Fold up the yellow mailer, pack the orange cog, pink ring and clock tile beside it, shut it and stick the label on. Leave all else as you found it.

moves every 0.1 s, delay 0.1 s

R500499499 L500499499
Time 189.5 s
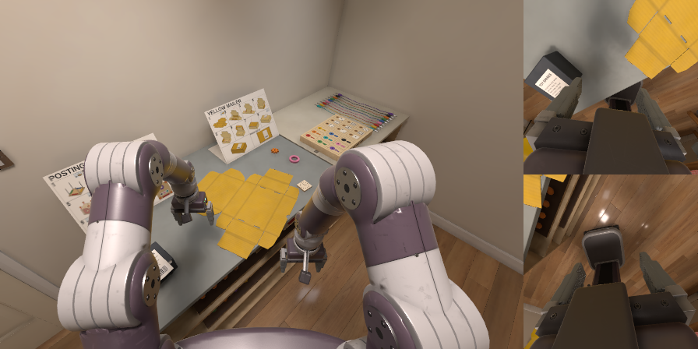C545 R529674326500600500600500501094e536553298 L444670364500600500600500501094e448564314

B500498502
B501494506
B503487512
B504480518
B505474524
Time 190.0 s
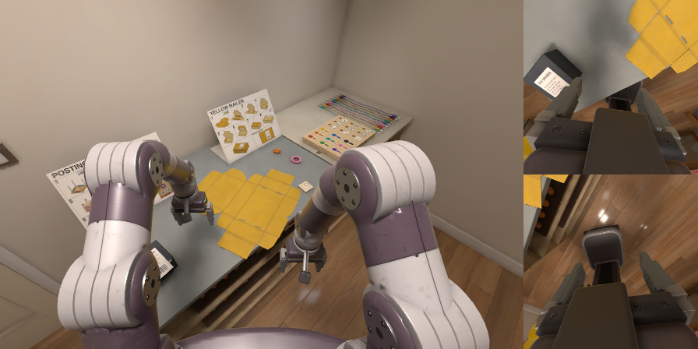C545 R529674326500600500600500501094e537553298 L445670364500600500600500501094e449564315

B506468530
B508462536
B509457540
B511453545
B512448549
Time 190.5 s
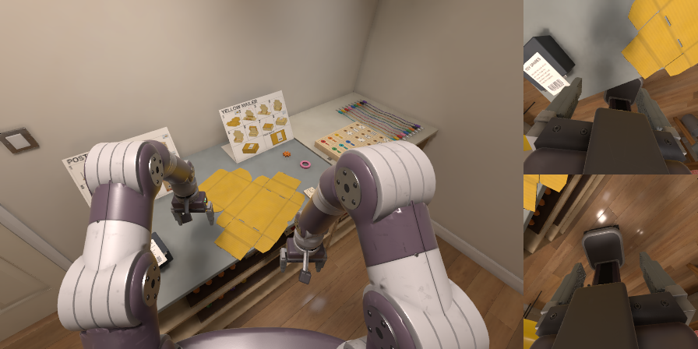C545 R529674327500600500600500501094e535553298 L444670364500600500600500501094e447564315

B513444553
B514440557
B515437560
B515434562
B516432564
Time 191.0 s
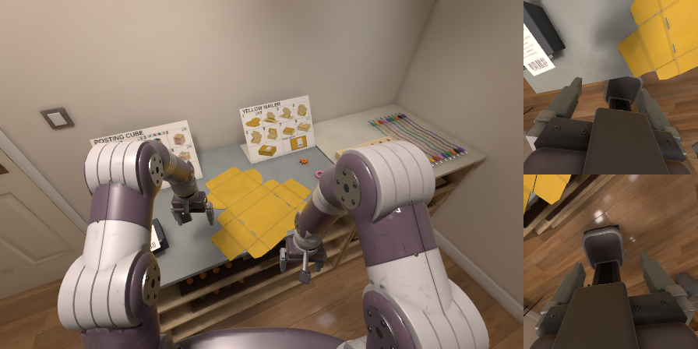C545 R529674327500600500600500501094e534553297 L444670364500600500600500501094e446564315

B516431566
B517430567
B517430567
B517430566
B516431565
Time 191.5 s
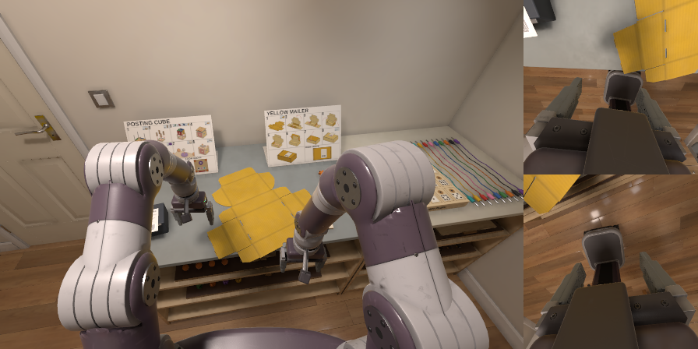C545 R529674327500600500600500501094e534553297 L444670364500600500600500501094e446564315

B516433564
B516435562
B515438559
B514441556
B512444553
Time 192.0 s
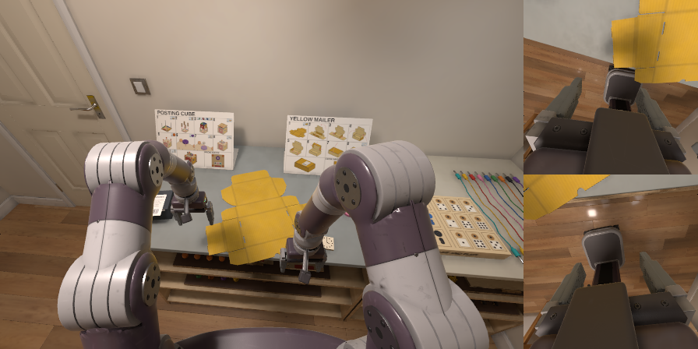C545 R529674326500600500600500501094e534553297 L444670364500600500600500501094e446564315

B511448549
B510453544
B509458540
B508464535
B507469529
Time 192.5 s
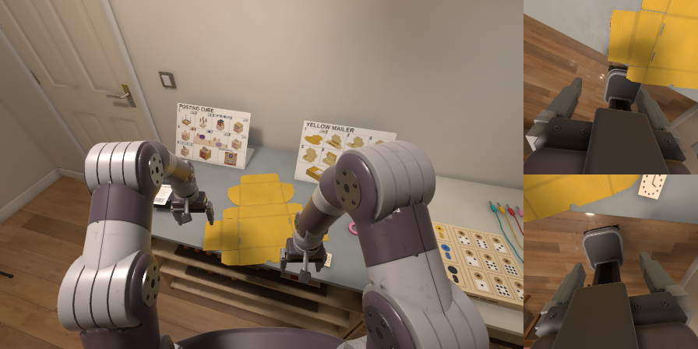C545 R528674326500600500600500501094e534553298 L444670364500600500600500501094e446564315

B505475523
B504481518
B502488512
B501494505
hold
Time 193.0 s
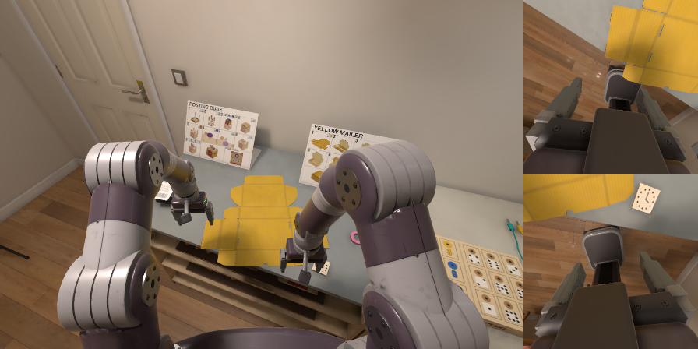C545 R528674326500600500600500501094e535553298 L444670364500600500600500501094e447564314

hold
hold
hold
hold
R501500499 L501500499
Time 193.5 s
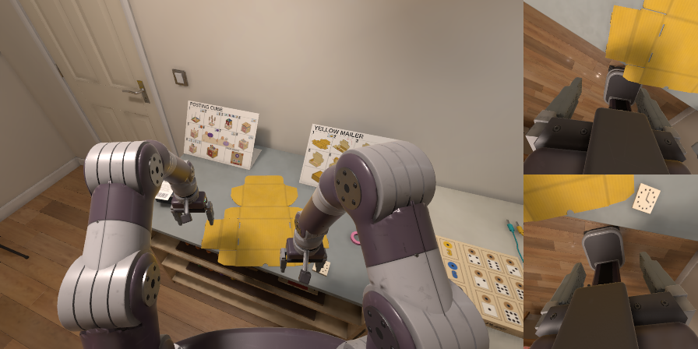C545 R529674326500600500600500501094e536553298 L444670364500600500600500501094e448564314

R500505499e500506500 L500505499e500506501
R500513499e500514500 L500513499e500514500
R500520499e500521501 L500520499e500521500
R500525499e499524504 L500524499e500524502
R500525499e499524504 L500524499e500524502
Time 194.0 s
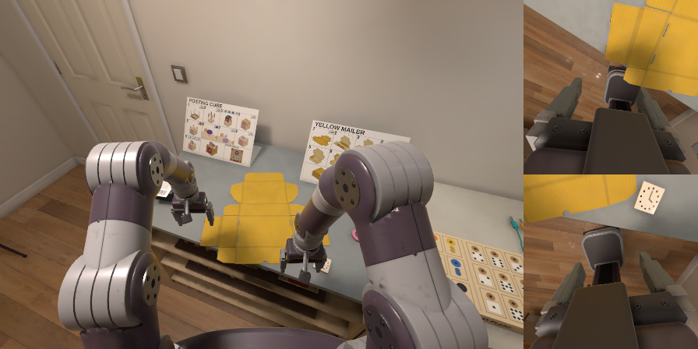C545 R529675326500600500600500501094e536552299 L444671364500600500600500501094e448563315

R500521499e500522501 L500521499e500522501
R501519499e500521500 L501519499e500521500
R501519499e500520500 L501519499e500521500
R500517499e501519498 L500517499e500520499
R500511499e501515495 L500511499e500515498
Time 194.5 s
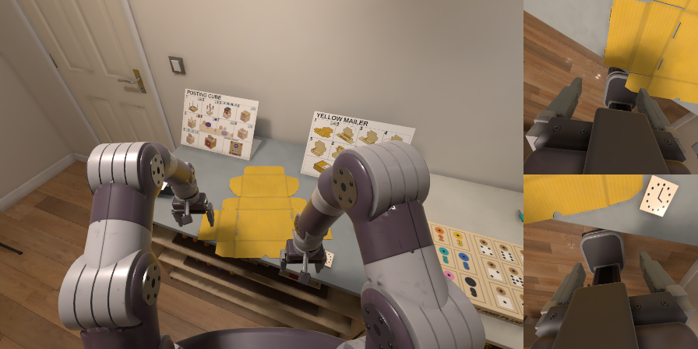C545 R529675326500600500600500501094e536553300 L444671364500600500600500501094e448563315

hold
hold
hold
hold
hold
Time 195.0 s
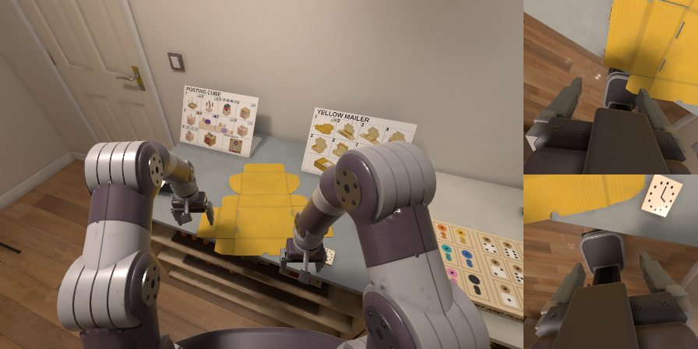C545 R529674326500600500600500501094e536553298 L444670364500600500600500501094e448564314

R506505517501500501500 L515507493501500499500
R513510535502500503500 L530515486502500497500
R516513542502500503500 L536518484502501497500
R516513541503500503500 L536518484502501497500
R515512541503500503500 L535518483502500497500
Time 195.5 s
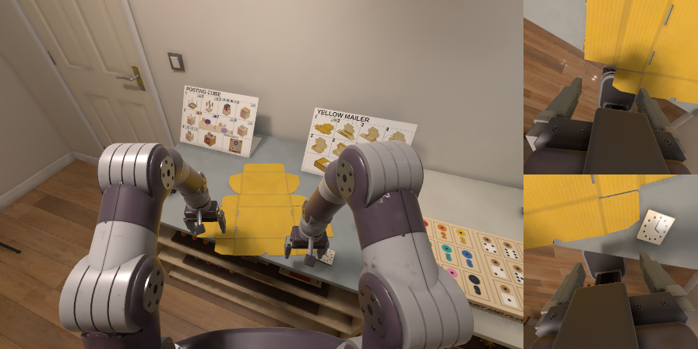C545 R534679341496600502600504501094e539558306 L456677359503600503600497500094e453564314

R513511538503501503500 L532516484502500497500
R508506524 L520510490
R503502508 L507503496
L500499498501500499500
L499499499
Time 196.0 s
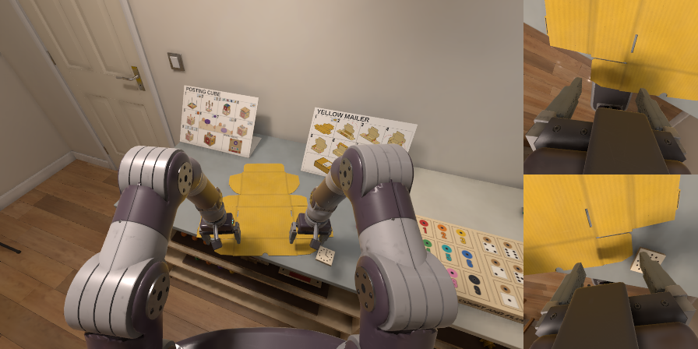C545 R538683354493600505600507500094e544566315 L467682353506600505600494500094e459566314

R500499499
hold
hold
hold
R500498498
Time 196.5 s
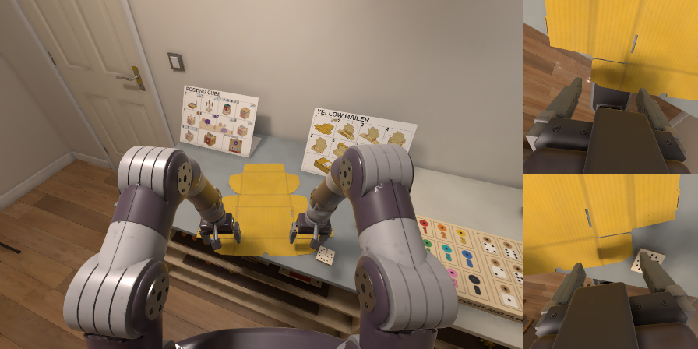C545 R538682354493600505600507500094e544566315 L467682354507600505600493500094e459566314

hold
hold
hold
R497513511 L500503499
R494526520 L501508500
R496525515 L501510501
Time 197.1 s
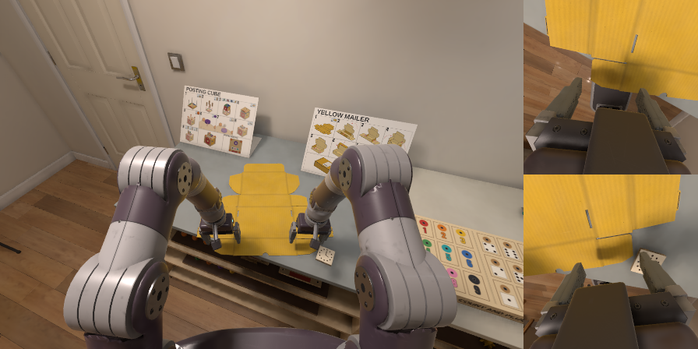C545 R538684356493600505600507500094e544568317 L467683354507600505600493500094e459566315

R499517505 L501510501
R504508496 L501509499
R509502492 L500508499
R513500491 L500508500
R512499492 L501509501
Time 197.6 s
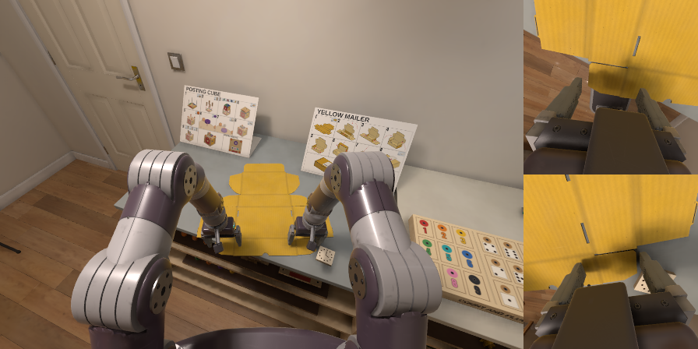C545 R539693358493600505600507500094e544575322 L468689354507600505600493500094e460570317

R501499495 L501508500
R490499499 L501507499
R491501501 L500507499
R496504500 L500506499500500499500
R499505499 L500505499500500497500
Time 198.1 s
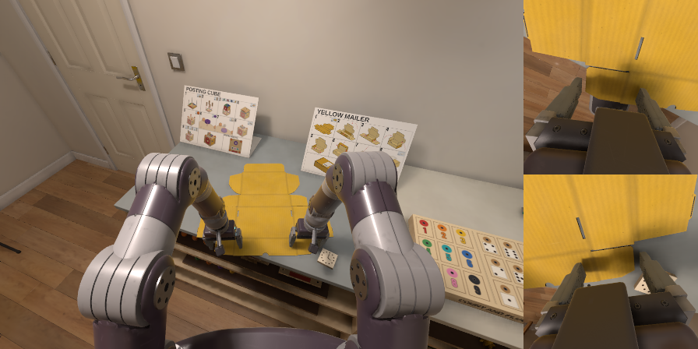C545 R539693357493600505600507500094e544574321 L468693355507600505600493500094e460574320

R500504499 L500504499500500495500
R500503499 L500502499500500496500
L500500500
hold
hold
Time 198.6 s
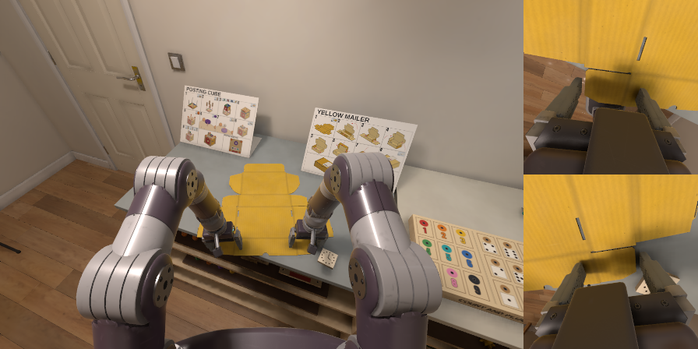C545 R539694357494600505600506500094e544575322 L468696355512599505599488500094e459576321

hold
hold
L501498499
L501498498
hold
hold
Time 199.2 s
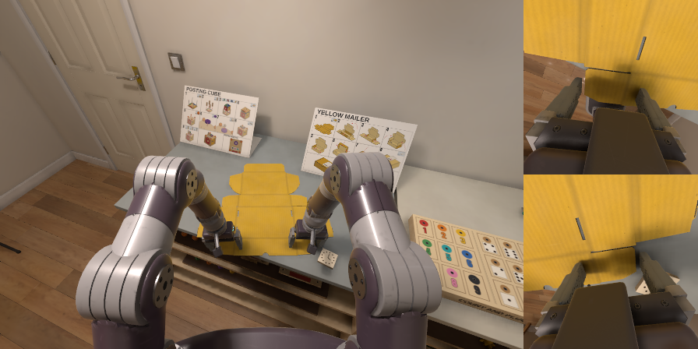C545 R539694357494600505600506500094e544575322 L468695354512599505599488500094e459576320

hold
R495502499 L505499500
R491501499 L510499499
R491501500 L507498499
R493499500 L503498499
R493495500 L504495499500500502500
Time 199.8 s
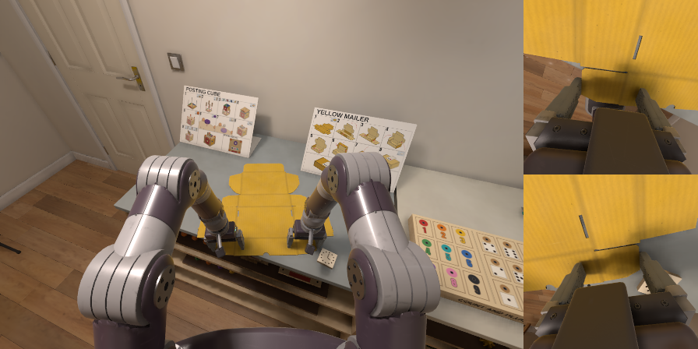C545 R537694357495600505600505500094e542575322 L469695354511599505599489500094e459576320

R494489500 L505492499500500504500
R493486500 L507489499
R492486500 L508488499500501499500
R491487500 L509488499
R490489500 L510490499
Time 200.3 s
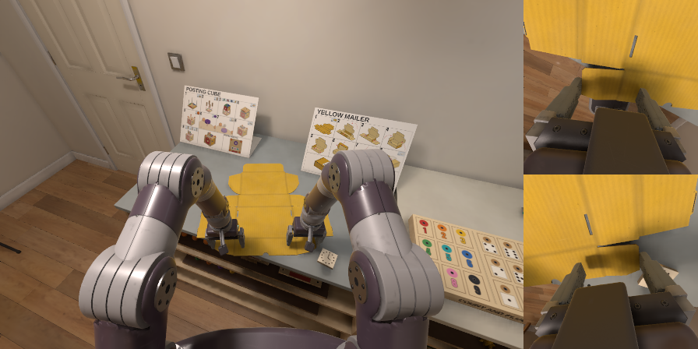C545 R536689357495600505600505500094e542572320 L470691354505600505600495501094e462572318

R490491500 L510491500
R491494500 L510494499
R497502500 L503502500
R504509500 L494510500
R509512500 L490513500
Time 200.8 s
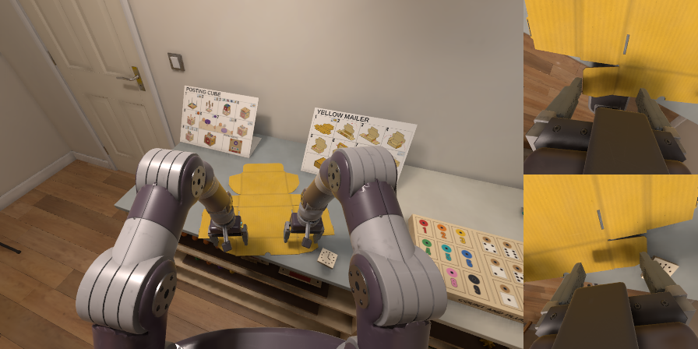C545 R534686357494600505600506500094e541569318 L473687354506600505600494500094e463570317

R510513499 L490513498
R507512499 L493510498
R504510499 L497506499
hold
R500501499
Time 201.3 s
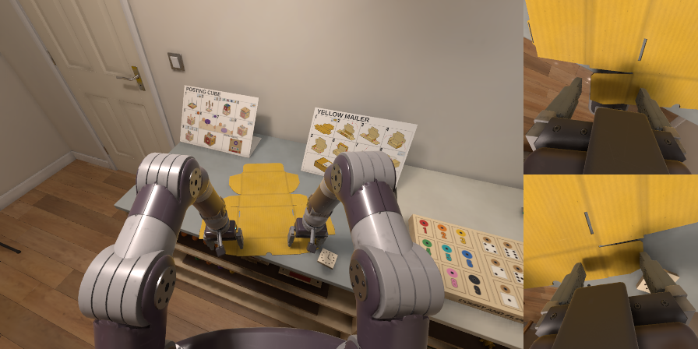C545 R538693357493600505600507500094e544574321 L469693354507600505600493500094e461574319

hold
hold
R500495499
R501492499500499500500
R506493502500498500500 L504500498500498500500
R510497505500497500500 L508500497500496500500
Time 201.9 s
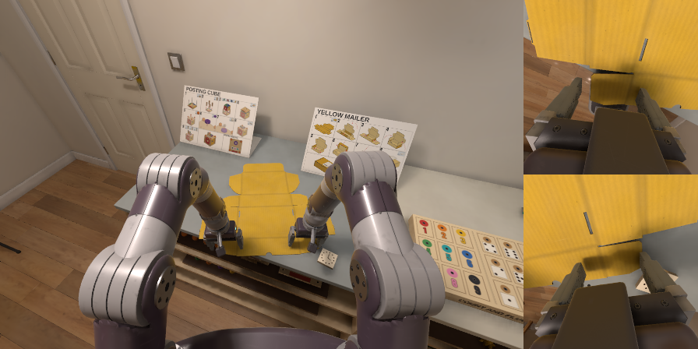C545 R538692357493600505600507501094e544573321 L469694354507600505600493500094e461574319

R508503504 L507499497
R503507501500499500500 L503499499
R499505499
hold
hold
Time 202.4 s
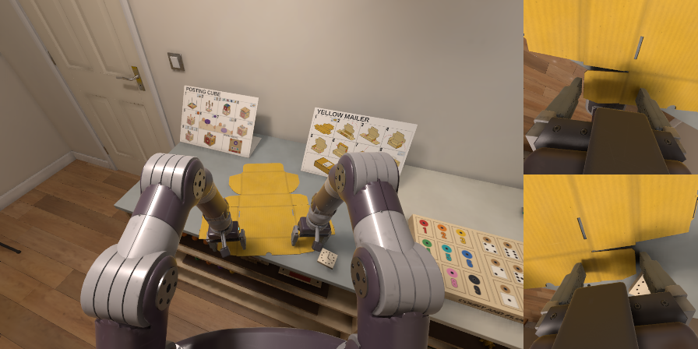C545 R541693358493600505600507504094e546575322 L471694354507600505600493503094e462574319

hold
R497500499 L504500499
R494498499 L508498499
R493489499501500501500 L509490500
R492479499500500502500 L509482500501500498500
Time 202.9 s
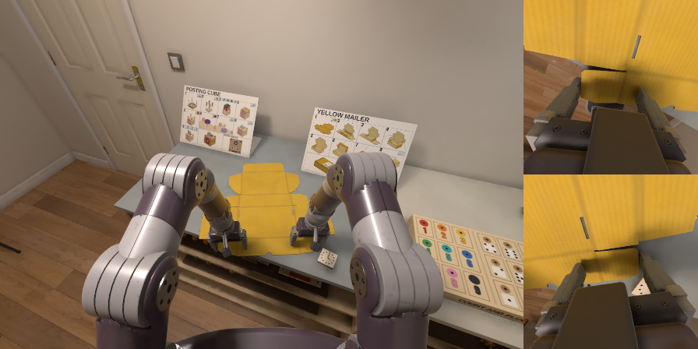C545 R540693358493600505600507504094e545575322 L473694353507600505600493503094e463574319

R487475498500499505500 L513479499501501495500
R483477498500499507500 L515480499500501493500
R480487499500500507500 L518485500500500493500
R478495499500500506491 L520490501500500494491
R478495499499499506500 L521491501500501494500
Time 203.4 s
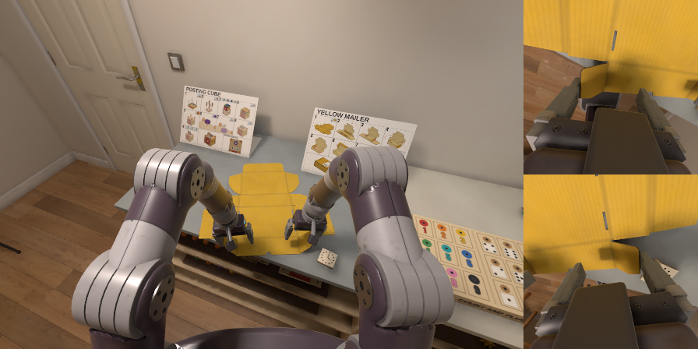C545 R533683358485599505599515504094e544568317 L479684354514599506599486503094e464568315

R479492499499499507462 L521491500500501493470
R482497498500500508500 L518497499500500492500
R486505498500500508472 L513504499501500492472
R492511499500500508500 L508511500501501492500
R496514500500500508500 L504514501501501491500
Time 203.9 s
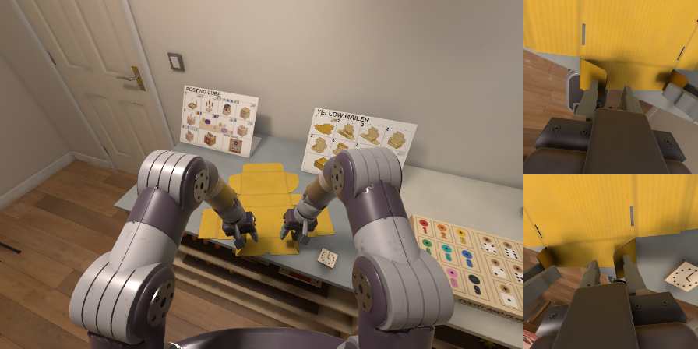C545 R523682358473596504596527505028e542569317 L489683354526596506596474502028e466569314

R495515500500499505500 L504516500500500494500
R494515498500499502500 L506515499
R496513498 L505512499
R499509498 L501508499
R502494499 L497494499
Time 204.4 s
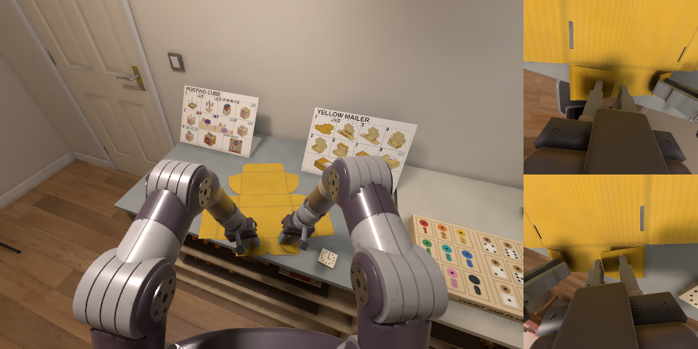C545 R520690358466594503594534506028e543576321 L492691354534594506594466502028e465576317

R506481499 L493481499
R515477500501501496500 L485477498500500504500
R524480500501501492500 L476480498500500508500
R532487501500501489500 L468487498500499511500
R535491502500500487512 L465491498499499513512
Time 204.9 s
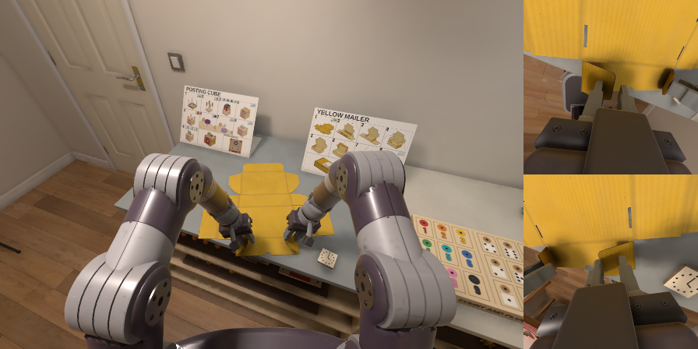C545 R527683358471595505596529505028e545570317 L486683354529596506596471502028e463569314

R524481501500500488500 L476481499499499513500
R509469500500501490500 L490470499499500511500
R502476498500501493500 L497476498500500507500
R500491498500500497500
hold
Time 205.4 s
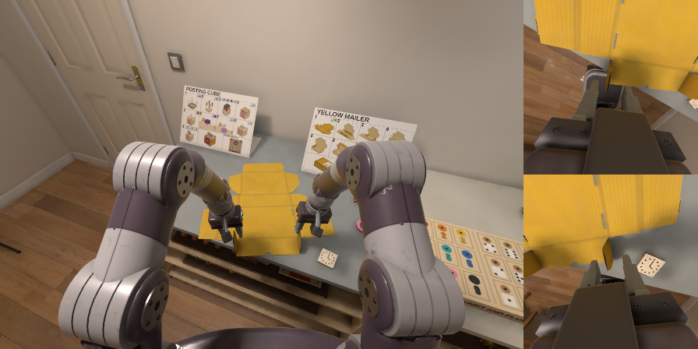C545 R537673358489599505599511504040e545561312 L476673354511599506599489503040e462560309

hold
hold
hold
hold
hold
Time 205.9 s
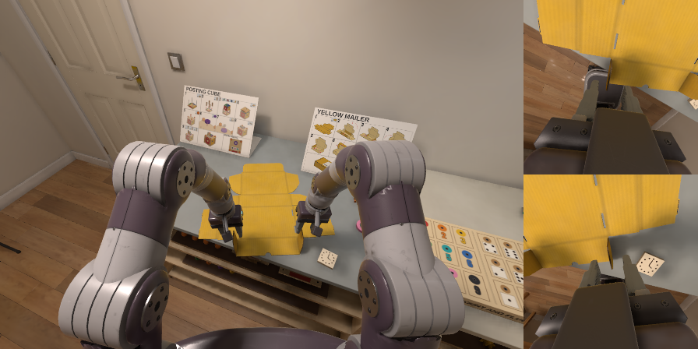C545 R536672358489599505599511504040e545561312 L476673354510599506599490503040e462560309

R495500521502500500540 L501499522502500500540
R491501542504500499540 L502500544504500501540
R494506549505500499540 L500505552504500501540
R498511549505500499520 L497510552505500501515
R503516546505500499500 L493515548506500501500
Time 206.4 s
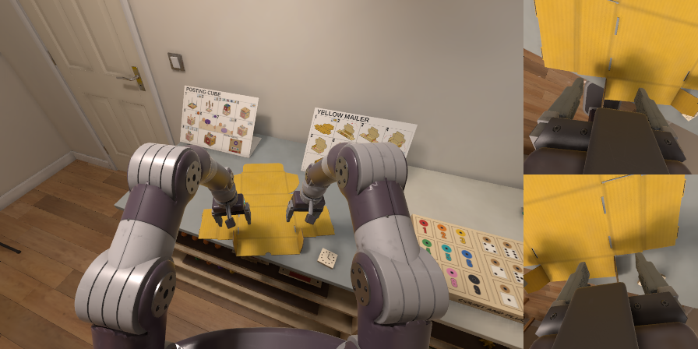C545 R534674373490599509599510504082e543568318 L476674369509599509600491503089e463567316

R507520544506501500500 L490519545506500501500
R508521544506501500500 L488522545506500501500
R508522544506500499500 L488523546506500501500
R508522545506500499500 L488523546506500501500
R508521541506501499500 L488522542505500501500
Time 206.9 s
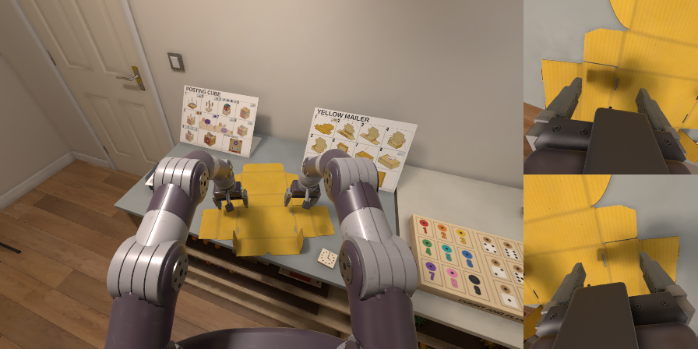C545 R537685397491598517600508505093e544587331 L471685395507598518600492502094e461586329

R505515525 L493515526504500501500
R501508508 L498508508
R500504499 L500504499
R500504498 L500505498
R500505499 L500506500
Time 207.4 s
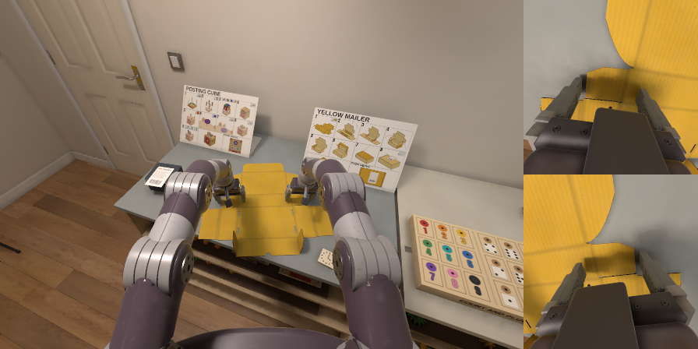C545 R539692409492597522600507504093e545601336 L468693406506597522600493502094e460599334

R500505500 L500505500
L500502499
hold
hold
R495502499 L506501499
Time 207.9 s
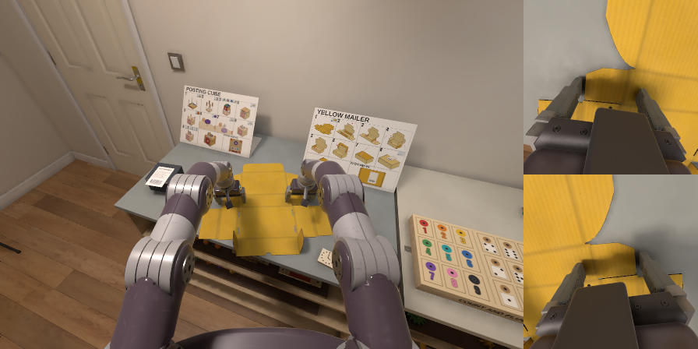C545 R539694409493597522600506504093e545603337 L468694407506597523600494502094e460601335

R491501499 L510501499
R492500499 L509501499
R495499500 L505499500
R494494500 L505494499
R494489499 L506489499
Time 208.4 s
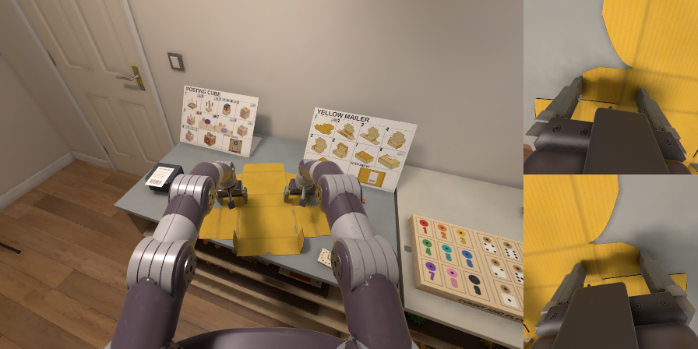C545 R538694409494597522600505504094e544603336 L470695407504597522600495502094e461602335

R493486498 L507486499
R492486497 L508486499
R490487498 L509487499
R490489498 L510488499
R489491498 L510490500
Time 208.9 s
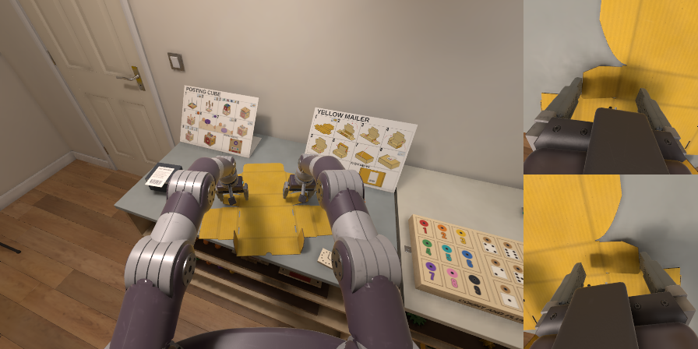C545 R537687409494597523600505505094e543598335 L471688407504597523600495502094e462597334

R491495498 L509494500
R497503499 L503502499
R504511499 L496510499
R507516499 L492515499
R508516499 L492515499
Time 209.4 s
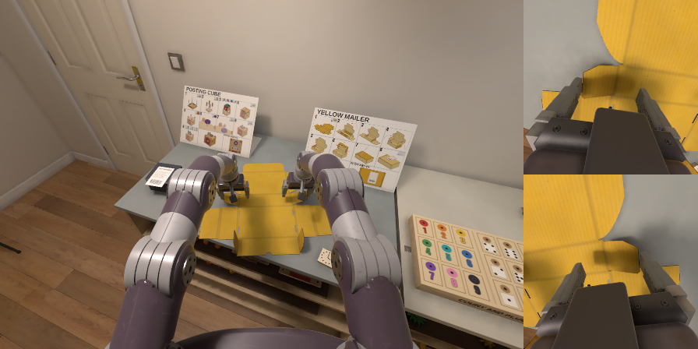C545 R536686410494597523600505505094e543597335 L472687407504597523600495501094e462597334

R506512499 L494513499
R503509498 L496509498
R501504498 L498504498
hold
hold
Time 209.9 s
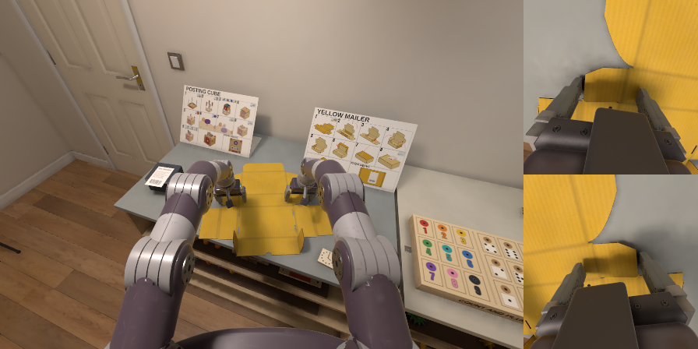C545 R539692409492597522600507504093e545602336 L469693406506597522600494502094e460600334

hold
hold
hold
R500499498
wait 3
R497499499 L504500500
R493498500 L509498500
R492491499500499501500 L510490500500500499500
R490482498500499502500 L510482500500500498500
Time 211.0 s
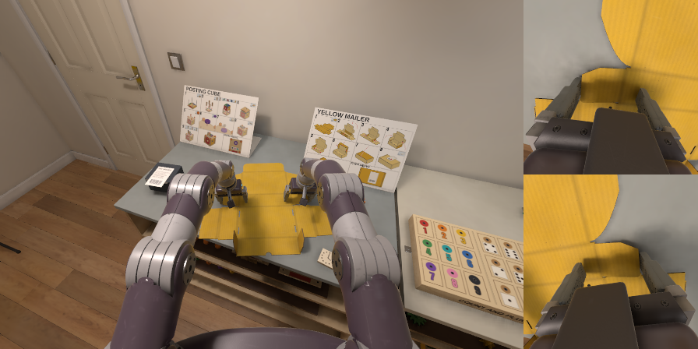C545 R538692409493597522600507504094e544602336 L471693407506597522600494502094e461601334

R486479498500499505500 L513479499500501495500
R484481497499498507500 L516480498500502493500
R482487497499498506500 L519487499500502494500
R480490498500499506491 L520490500500502494491
R478490498500499506500 L521491499500502494500
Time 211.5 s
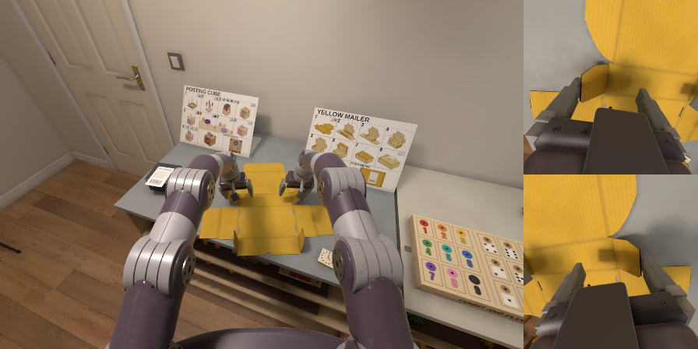C545 R531683409485596522599514506094e543595334 L478684407513597522599487500094e462595333

R479490498500498507464 L521490499501501493471
R482496498500498507500 L517496499501501493500
R487504499500498507472 L513504500500502493472
R492511499500498508500 L508511500500502492500
R496515500500498508500 L504515500501502492500
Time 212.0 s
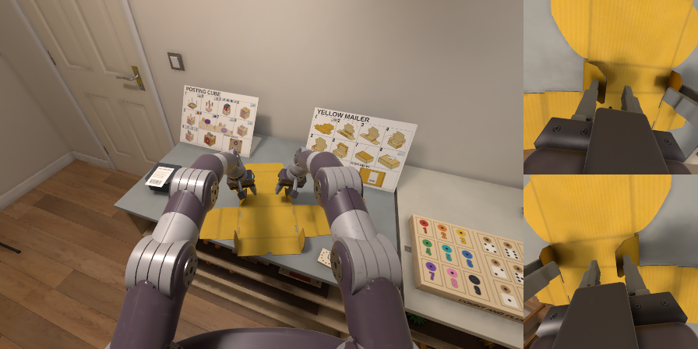C545 R521681408473594521596525509028e541596334 L487682407525594522597475498028e464596333

R495516499500499505500 L504516499501501495500
R494515498 L506515499
R496513498 L504512499
R499508498 L501508498
R502494499 L498495498
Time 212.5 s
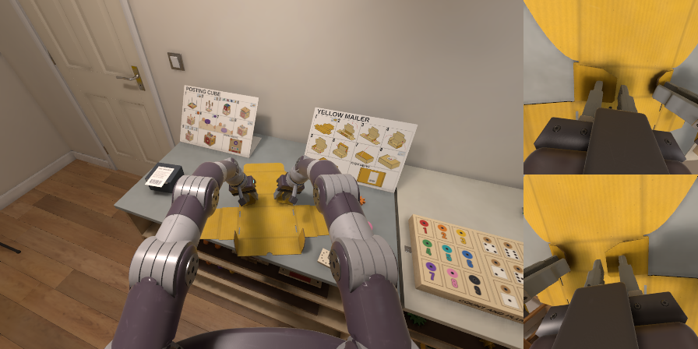C545 R518689408466592520594533511028e542603336 L490690408532592523595468496028e463603334

R506480499 L494481498
R515476499500501496500 L484475499500499503500
R524479500500502492500 L475479498499498507500
R532487501500503490500 L467487498499498511500
R534491501500503488512 L465490499500498513512
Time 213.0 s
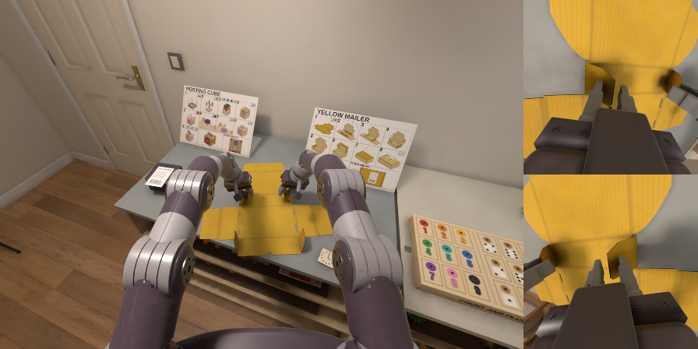C545 R525682409471593521596527510028e544596335 L484683407528593523596472497028e461596333

R523480500501502488500 L477480499500497512500
R509468499501502491500 L491469498499497510500
R502475499500502494500 L498475498
R500490499 L499490499500500502500
hold
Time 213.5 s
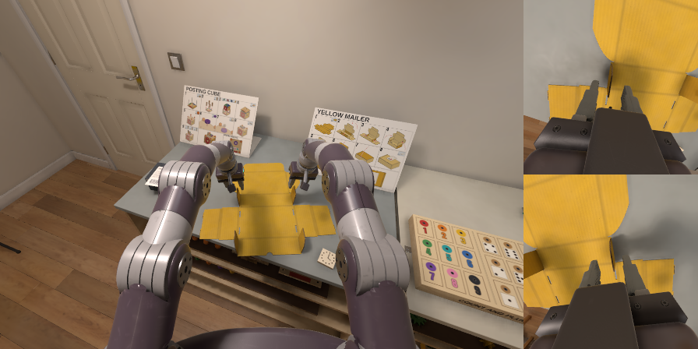C545 R535671409488597522599511505040e544589333 L474673407510597523599489501040e461588331

hold
hold
hold
R500499498
hold
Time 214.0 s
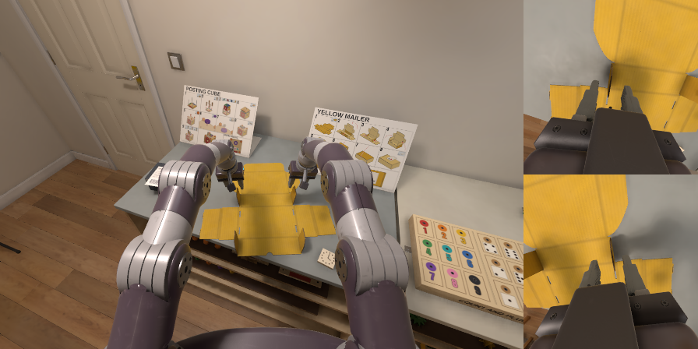C545 R535671409489597522599510505040e544589332 L474673407509597522599490501040e461588331

R506500490500500500540 L496500489499500500540
R517500473498500500540 L487500471498500501540
R525502463497499499539 L480503460497499501540
R529509463497499499500 L477510460497499501514
R530520468496500499500 L474520467496500501500
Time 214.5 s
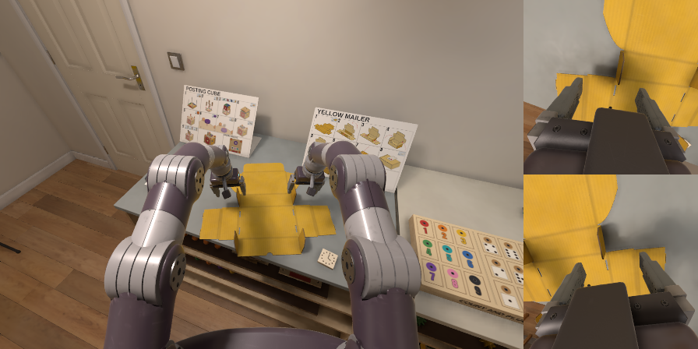C545 R541672400490597520599510505094e547581328 L469674397509598520600491502092e459580326

R529528475496500498500 L473528473496500501500
R529532479496500498500 L472532476496499501500
R529532478496500499500 L472532476496499501500
R522526481497500499500 L480526481497500501500
R510517490 L491516490
